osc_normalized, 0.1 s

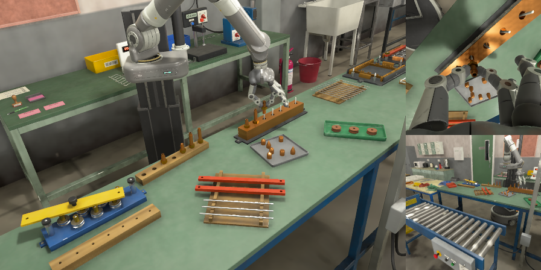R 208 517 141, 0 9 -100, 16 98 9, 9, tips 0 -17 175, 30 95 175, 0 15 178, -30 96 176. Base. Camera 1590 191 801, -87 2 -50, 7 99 -9

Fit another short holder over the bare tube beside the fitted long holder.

[0.001, 0.000, -0.059, 0.000, 0.000, 0.000, 1.00, 0.000, 0.000, 0.000, 0.000, 0.000, 0.000, 0.000, 0.000, 0.000, 0.000, 0.000, 0.000, 0.000, 0.000, 0.000]
